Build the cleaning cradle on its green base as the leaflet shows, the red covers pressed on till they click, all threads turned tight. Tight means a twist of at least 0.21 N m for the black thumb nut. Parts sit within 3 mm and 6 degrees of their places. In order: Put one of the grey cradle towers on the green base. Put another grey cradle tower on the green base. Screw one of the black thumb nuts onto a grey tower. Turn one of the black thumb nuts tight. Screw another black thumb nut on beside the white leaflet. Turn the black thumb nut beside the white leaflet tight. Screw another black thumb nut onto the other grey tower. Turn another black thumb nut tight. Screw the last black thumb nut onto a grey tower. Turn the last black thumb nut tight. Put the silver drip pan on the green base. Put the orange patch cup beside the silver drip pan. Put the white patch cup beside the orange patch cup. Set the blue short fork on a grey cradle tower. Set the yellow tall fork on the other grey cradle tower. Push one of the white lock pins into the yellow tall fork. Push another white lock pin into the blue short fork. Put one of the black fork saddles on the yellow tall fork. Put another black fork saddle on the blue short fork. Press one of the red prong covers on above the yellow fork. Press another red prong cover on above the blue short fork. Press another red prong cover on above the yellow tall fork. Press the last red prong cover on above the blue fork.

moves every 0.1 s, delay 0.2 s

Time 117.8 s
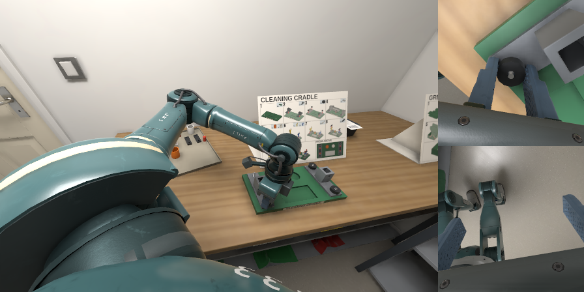C538 R605538219500600500564500423110e583495148 L535607320501600499572500570029e469541355 E549537

L499500501500557499500
L500500501500543499500
L500500501500527499500
L500500501500519499500
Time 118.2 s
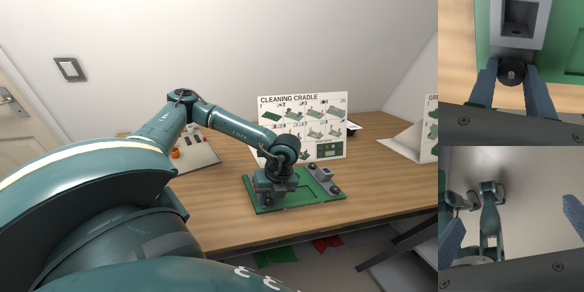C538 R605538219500600500564500423110e583495148 L535607320500600499600500495029e469541355 E549537

L500500501500517499500
L500500501500517499500
L500500501500517499500
L500500501500517499500e499497501
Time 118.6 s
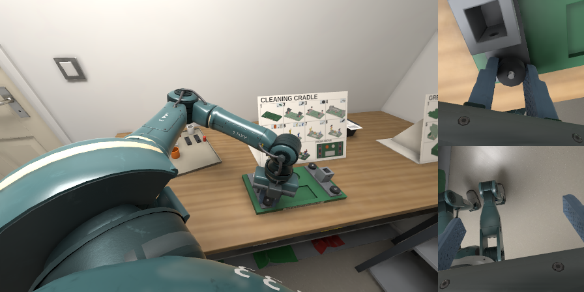C538 R605538219499600500564500423110e583495148 L535607320500600499594500467029e470541355 E549537

L500500501500516499500
L500500501500517499500
L500500501500517499500
L500500501500517499500
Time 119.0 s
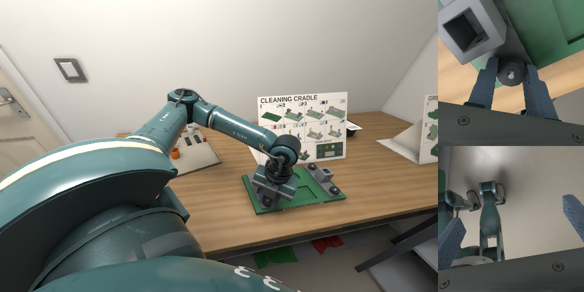C538 R605538219500600500564500423110e583495148 L535608320500600499583500445029e470541355 E549537

L500500501500517499500
L500500501500517499500
L500500501500516499500
L500500501500513499500
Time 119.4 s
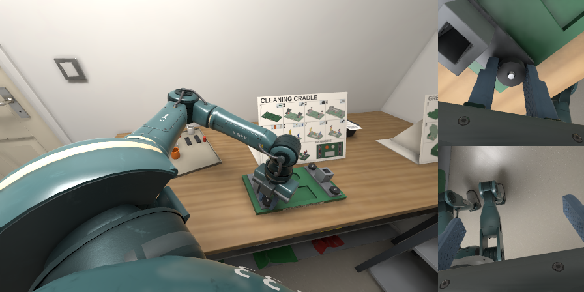C538 R605538219499600500564500423110e583496148 L535608320500600500567500426029e470541355 E549537

L500500500500509500500
L500500500500507500500
L500500500500506500500
L500500500500506500500
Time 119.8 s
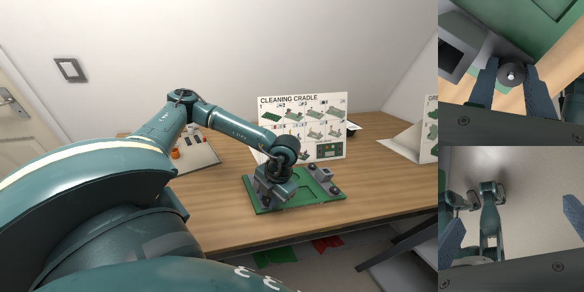C538 R605538219499600500564500423110e583496148 L535608320500600500555500416029e470541355 E549537

L500500500500507500500
L500500500500507500500
L500500500500506500500
L500500500500506500500
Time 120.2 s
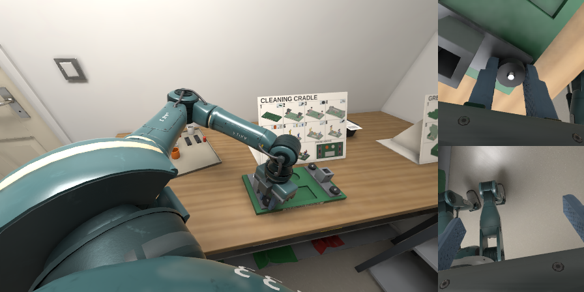C538 R605538219500600500564500423110e583496148 L535608320500600500547500412029e470541355 E549537

L500500500500506499500
L500500500500506499500
L500500500500506500500
L500500500500510500500
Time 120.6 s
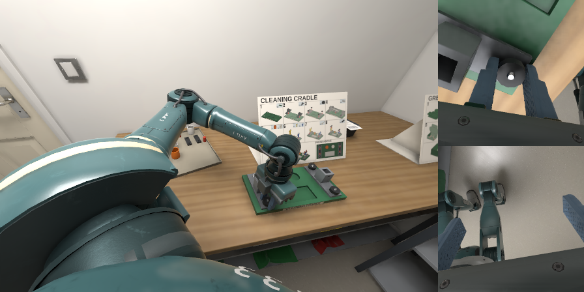C538 R605538219500600500564500423110e583495148 L535608320501600500539500408028e470541355 E549537

Re499500500 L500500500500515500500e500496500
L500500500500517500500
L499500500500518500500
L500500500500499500500
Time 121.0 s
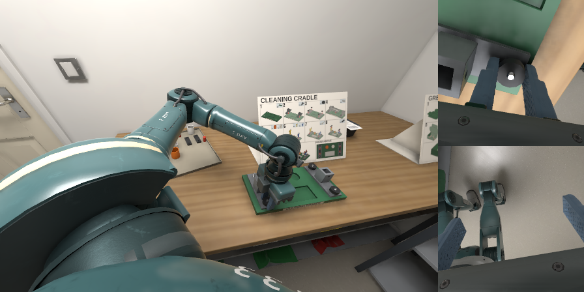C538 R605538219500600500564500423110e583495148 L535608320501600500524500403027e470540355 E549537

hold
L500500500500495500490
L500500500500499500500
hold
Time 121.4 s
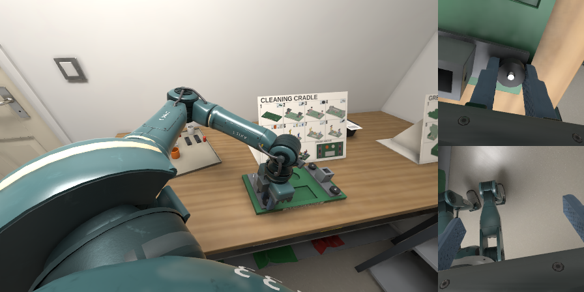C538 R605538219500600500564500423110e583495148 L535608320501600500521500402027e470540355 E549537

hold
L500500500500505500500
L500500499500513500500
L500500499500514500500
hold
L500500499499504500500
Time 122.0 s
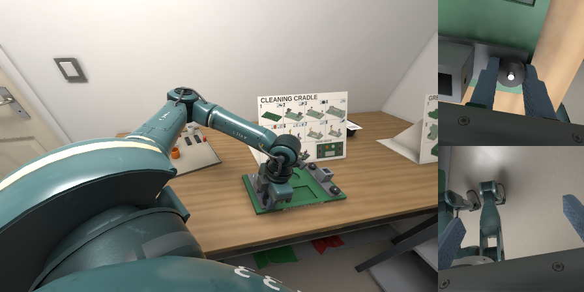C538 R605538219500600500564500423110e583495148 L535608320500600500512500401027e470540355 E549537

hold
hold
L500500500500500500500
L500500500500499500514
hold
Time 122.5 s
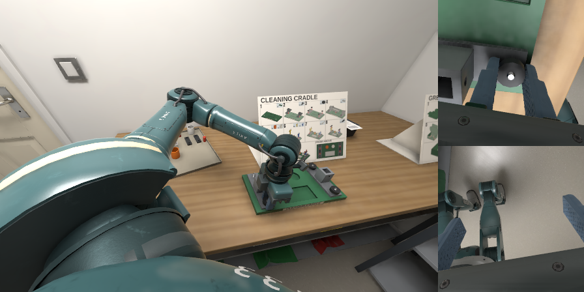C538 R605538219500600500564500423110e583495148 L535608320500600500509500400027e470540355 E549537

hold
hold
L500498501
L500486501
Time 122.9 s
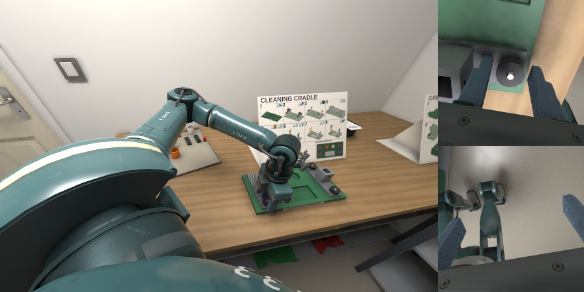C538 R605538219500600500564500423110e583495148 L535608320500600500509500400041e470540355 E549537

L498472502500499500500
L485465509500492500500
L469467517500485500500
L455479526500478500500e442493496
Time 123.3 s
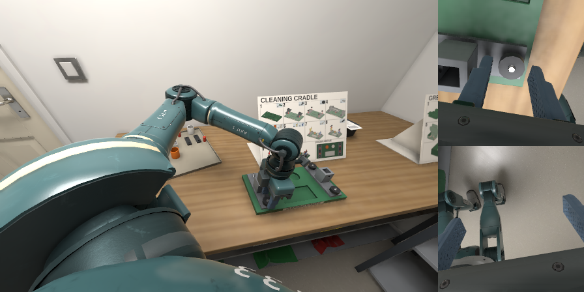C538 R605538219499600500564500423110e583495148 L535602320501600500510500400041e469538355 E549537

L446490532500473501500e430500491
L443499533500470501500e429508484
L442503533500468501500
L442505533500467501500
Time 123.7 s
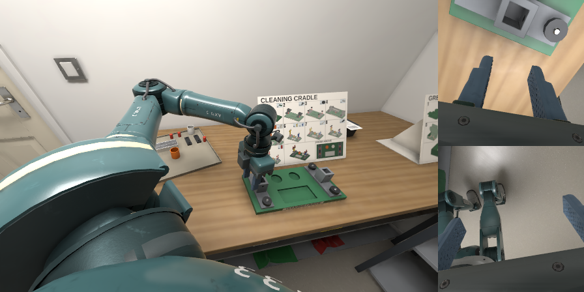C538 R605538219499600500564500423110e583495148 L518592330501600500538500408041e446535354 E549537

L443505533500466501497
L443504534500464501500e448512462
L442505534501462501500e455514460
L443505534501462501500
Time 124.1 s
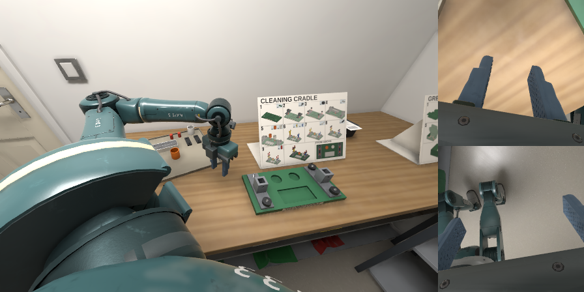C538 R605539219499600500564500423110e583496148 L494594344501600500577499436038e418540342 E549537

L443505534500461500500
L443505534500461500500
L443504533500462501500e482506474
L443504534501462501500e488507480
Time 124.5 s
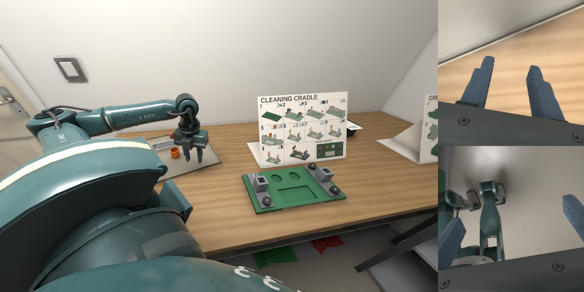C538 R605538219499600500564500423110e583495148 L469596359501600500599499487038e401544326 E549537

L444505534501462501500e491506484
L444505534500463501500e495502491
L443505534500463501500e497500495
L443504534501464501500
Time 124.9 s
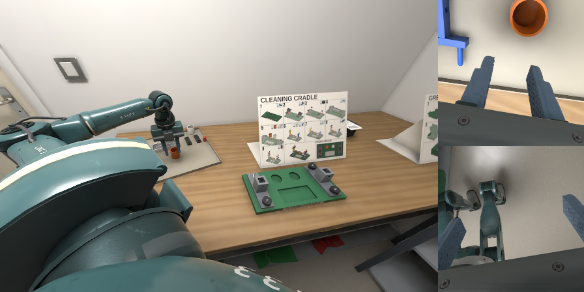C538 R605538219500600500564500423110e583495148 L445598373500600500591500542038e395547316 E549537

L443504534501466501500
L443505535501468500500e507500512
L444507534501470500500e510499517
L448509532501473501500e514498522
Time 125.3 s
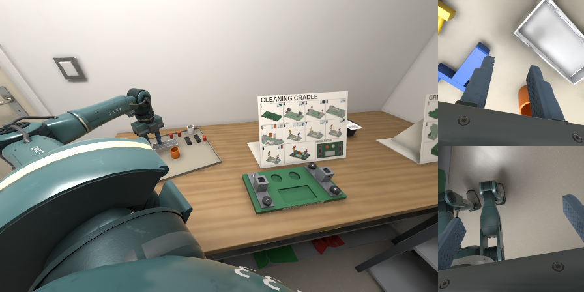C538 R605538219499600500564500423110e583495148 L421599387500600500557500582038e395546316 E549537

L453511530500477501500e519495526
L465512524501483501500e518496524
L476513517501489501500
L489508509501495501500
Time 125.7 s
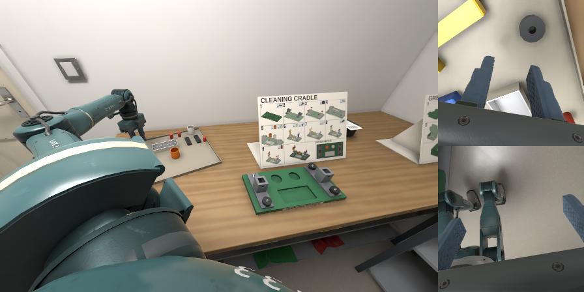C538 R605538219500600500564500423110e583495148 L398604399501600499520501598038e401546325 E549537

hold
L500500501
hold
L501500501500500500500
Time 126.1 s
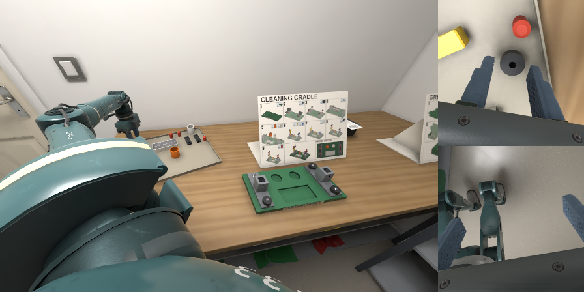C538 R605537219499600500564500423110e583495148 L392607404500600500509500600038e405544330 E549537

L501501501
L501506501
L500512501500501500500
L500513501
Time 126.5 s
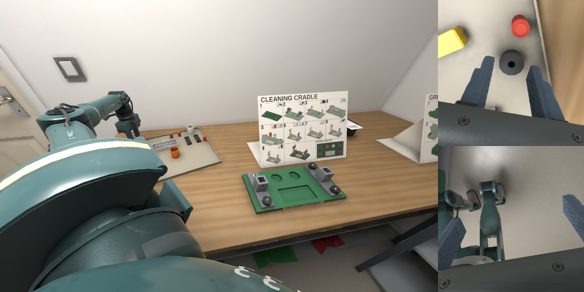C538 R605537219500600500564500423110e583495148 L392607404500600500509500600038e405544330 E549537

L500510501
L500507500
L500505500501500500494
hold
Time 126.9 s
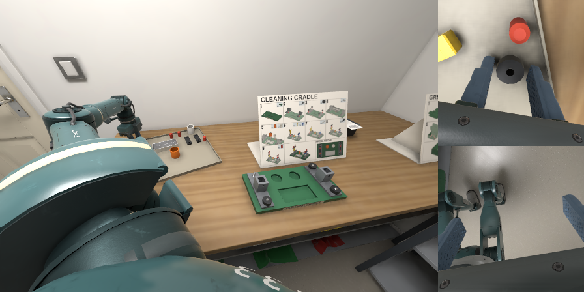C538 R605537219500600500564500423110e583495148 L392612404500600500510500599038e406544332 E549537

L500501500500500500494
hold
L501500500500500500494
hold
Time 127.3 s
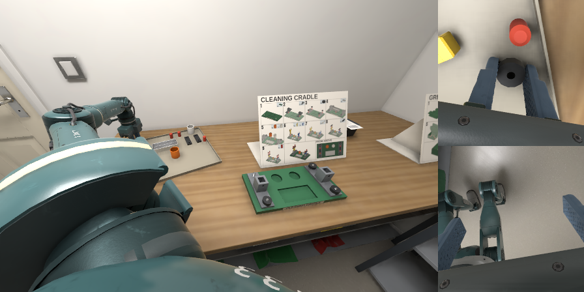C538 R605537219500600500564500423110e583495148 L392613404500600500510500599029e406544331 E549537

L500498500
L501487500500499500500
L506476497500496500500
L523472490500488500500
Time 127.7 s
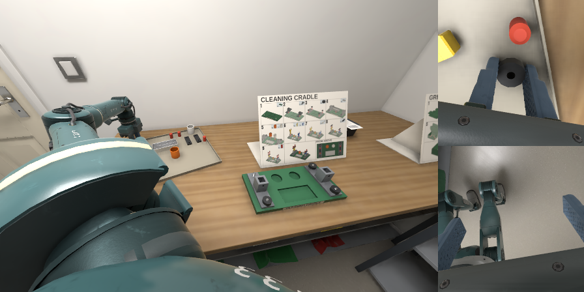C538 R605537219500600500564500423110e583495148 L392612404500600501510499600028e406544331 E549537

L541475484499480500500e484503478
L553481479499474500500e486505480
L558488478500471499500e490506485
L559494476500469499500e493504489
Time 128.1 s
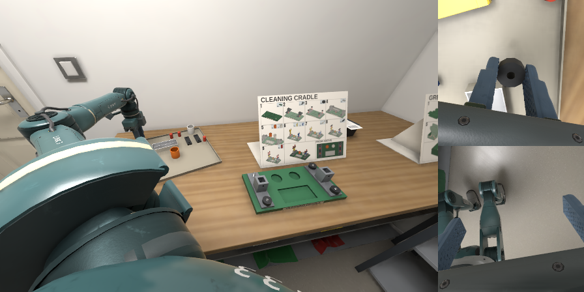C538 R605538219500600500564500423110e583495148 L404601400500600501489499599028e401545325 E549537

L560497476499467499500e498502497
L561497475499465499500e501502501
L561498475499464499500
L561498476500463499500
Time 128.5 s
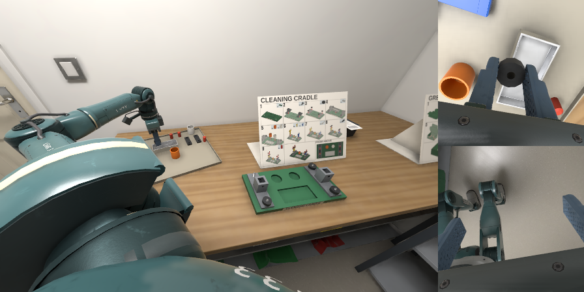C538 R605538219499600500564500423110e583495148 L428599390500600501446499584028e398547321 E549537

L561499476499461499500
L560498476499461499500
L559498476499461500500
L560497475500461500500
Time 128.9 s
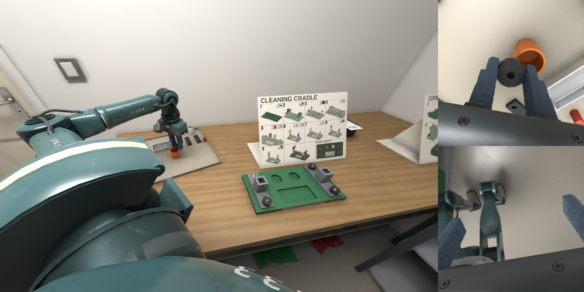C538 R605538219500600500564500423110e583495148 L453598380500600501410500544028e400546324 E549537

L559497476500461500500
L559498476500462499500
L560498476500462499500
L559497476500463500500
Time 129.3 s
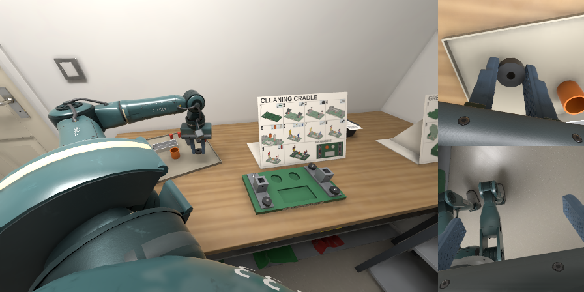C538 R605538219500600500564500423110e583495148 L478597369499600501400500490028e409542335 E549537

L558497477500465500500e546489527
L559499477500467499500e549487524
L558501477500469499500
L555503478500472500500
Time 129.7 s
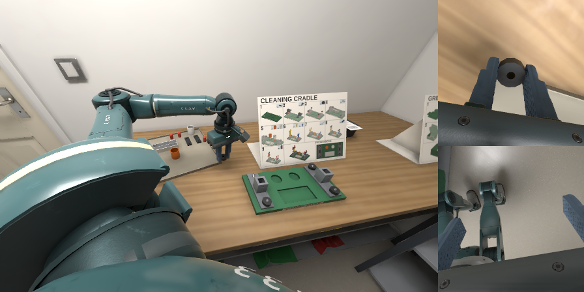C538 R605539219500600500564500423110e583495148 L503596359499600501418500443028e427539347 E549537

L550505480499476500500
L537510485500482499500
L523513490500488499500
L511509496500494499500
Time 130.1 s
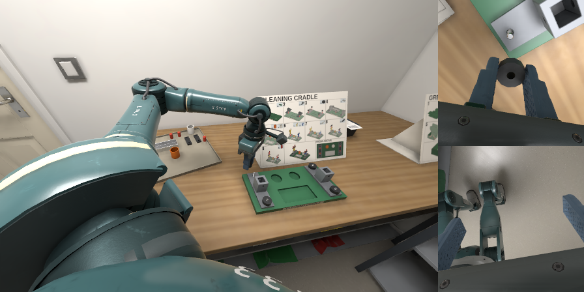C538 R605538219500600500564500423110e583495148 L526597350499600500445500416028e449534354 E549537

hold
L500500500
L499500500500500500500
hold
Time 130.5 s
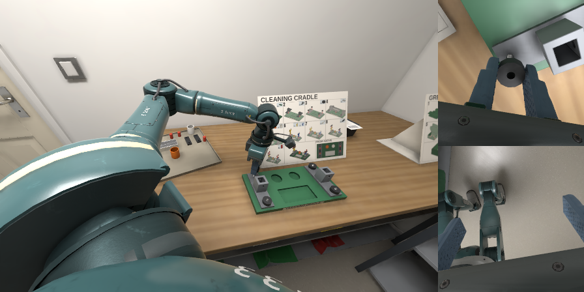C538 R605538219500600500564500423110e583495148 L530600348500600500452500412028e456535355 E549537

L500503500
L500505501
L500506501
L500505500
L500505500
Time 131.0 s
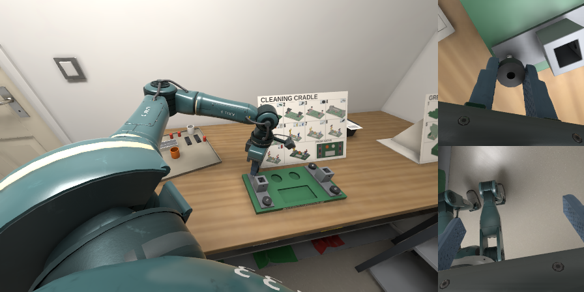C538 R605538219500600500564500423110e583495148 L530601348500600500452500412028e456535355 E549537

L500506500
L500506500
L500506500
L500506500
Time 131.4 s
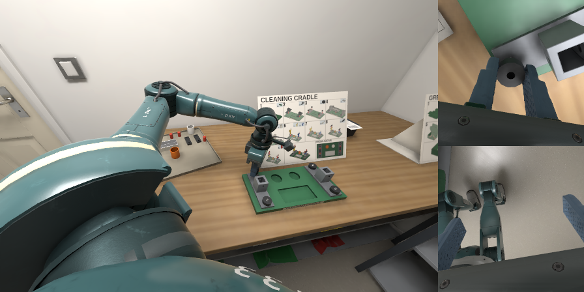C538 R605538219500600500564500423110e583495148 L530603349500600500452500412028e456536355 E549537

L500506500
L500506500
hold
L500502500500500500504
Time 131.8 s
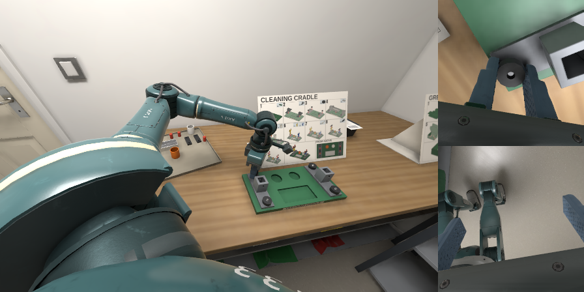C538 R605538219500600500564500423110e583495148 L530606349500600500452500412028e456537355 E549537

hold
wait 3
L500501500500524500500
L500501500500548500500e500498500
L500501500500560499500
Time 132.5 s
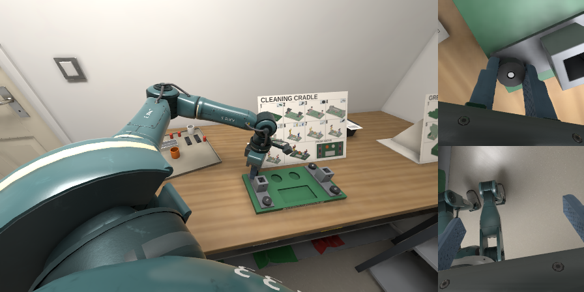C538 R605538219500600500564500423110e583495148 L530606349500600500450500414027e457537355 E549537

L500501500500561499500
L500500500500560500500
L500500500500560500500e499498500
L500500500500560500500
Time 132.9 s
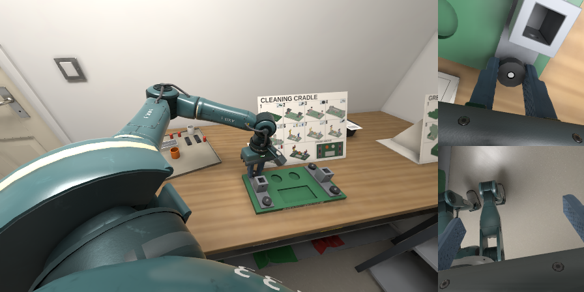C538 R605538219500600500564500423110e583495148 L530607349500600500402500481027e456538355 E549537

L500500500500561500500
L500500500500560500500
L500500500500560500500e499498500
L500500500500560499500
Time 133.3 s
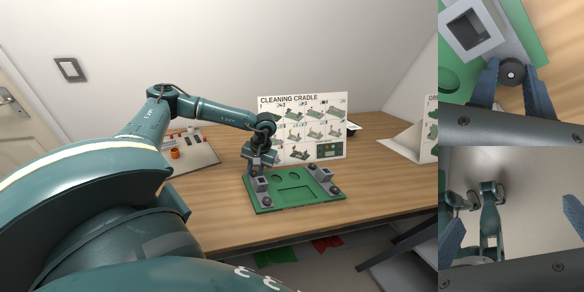C538 R605538219500600500564500423110e583495148 L530607349500600500422500563027e456538355 E549537

L500500500500560499500
L500500500500560500500
L500501500500560500500e500498500
L500501500500560500500
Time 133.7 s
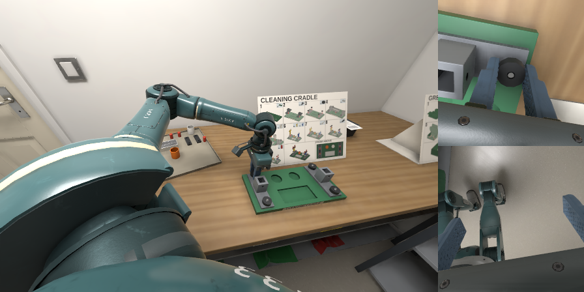C538 R605538219499600500564500423110e583495148 L530607349501600500498500600027e456538355 E549537

L500501500500560500500
L500500500500561500500
L500500500500561499500e498500500
L500500500500560499500
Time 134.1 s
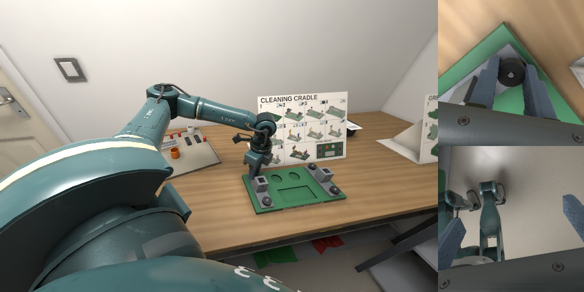C538 R605538219500600500564500423110e583495148 L530607349500600500575500566027e456538355 E549537

L500500500500560500500
L500500500500560500500e499499500
L500500500500560499500
L500500500500560499500
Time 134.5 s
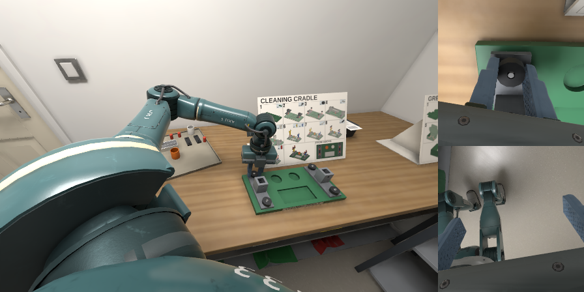C538 R605539219500600500564500423110e583495148 L530607348500600500599500485027e456538355 E549537

L500500500500553500512e500498500
L500500500500512500500
L500500500500468500500
L500501500500444500500
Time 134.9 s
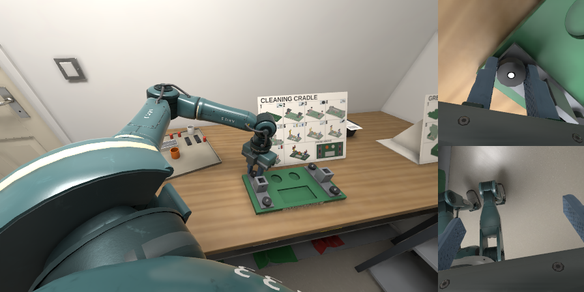C538 R605538219500600500564500423110e583495148 L530607348500600500561500421035e457538355 E549537

L500500500500440500500e498500500
L500500500500440500500
L500500500500440500500
L500500500500440500500e499499500
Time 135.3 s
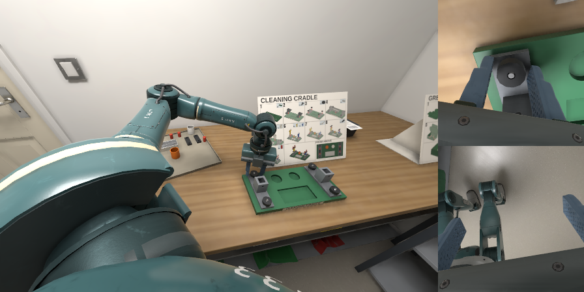C538 R605538219500600500564500423110e583495148 L530607349500600500599500486039e456538355 E549537

L500500500500439500500
L500500500500440500500
L500500500500440500500e499499500
L500500501500439500500
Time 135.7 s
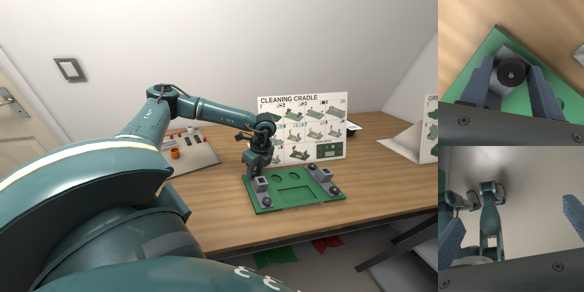C538 R605538219500600500564500423110e583495148 L530607348500600500575500567039e456538355 E549537

L500500500500440500500
L500500500500440500500e499500500
L500500500500440500500
L500500500500439500500
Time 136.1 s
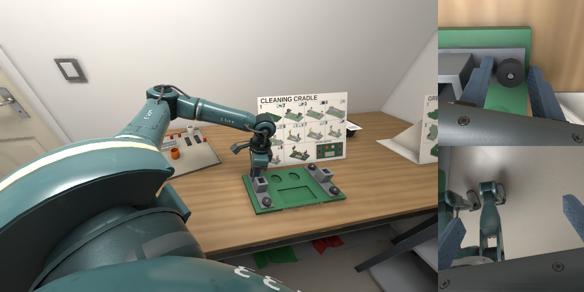C538 R605539219500600500564500423110e583495148 L530607349501600500497500600039e456538355 E549537

L500500500500440500500e500499500
L500500500500440500500
L500500500500440500500
L500501499499439500500e501499499
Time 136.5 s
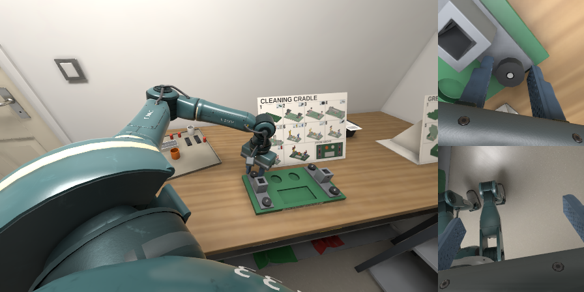C538 R605539219500600500564500423110e583496148 L530608349501600500421500562039e456539355 E549537

L500500500499440500500
L500499500500440501500
L500499500500440501494
L500501500500440500500
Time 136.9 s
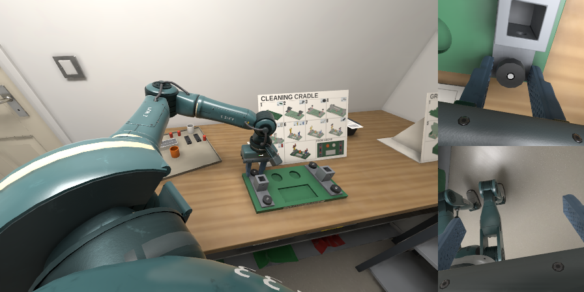C538 R605536219499600500564500423110e582495148 L530605349501600500402501479039e456536355 E549537

L500500500500444500494e501497500
L500500500500464500500
L500500500500486500494
hold
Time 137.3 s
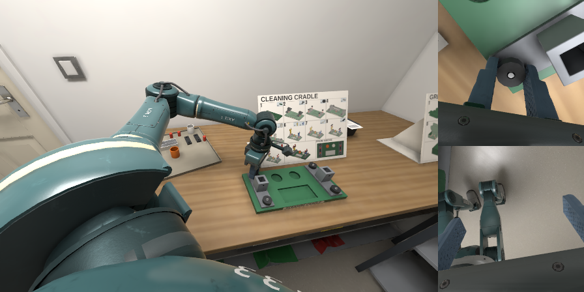C538 R605537219500600500564500423110e582495148 L530606349500600500447500415029e456537355 E549537

hold
L500500500500524500500
L500500500500549500500
L500500500500559500500
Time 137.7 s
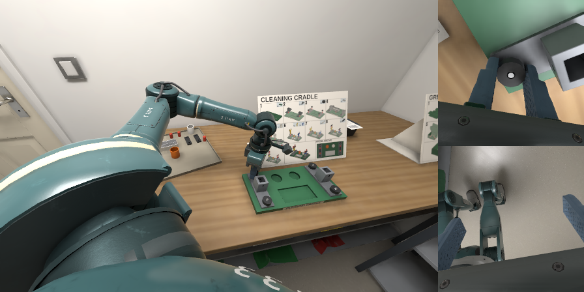C538 R605537219499600500564500423110e583495148 L530606349500600500449501414029e456536355 E549537

L500500500500560500500
L500500500500560500500e501498500
L500500500500560500500
L500500500500560500500
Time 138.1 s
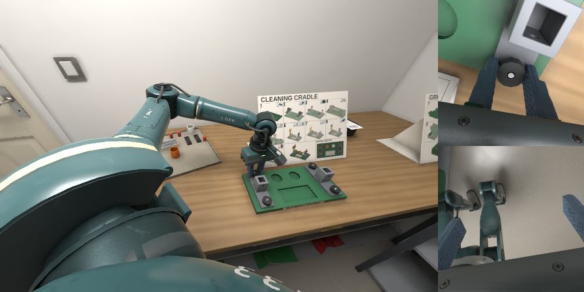C538 R605537219500600500564500423110e583495148 L530606349500600500402500481029e456537355 E549537

L500500500500561500500
L500500500500560500500e499498500
L500500500500560500500
L499500500500560500500
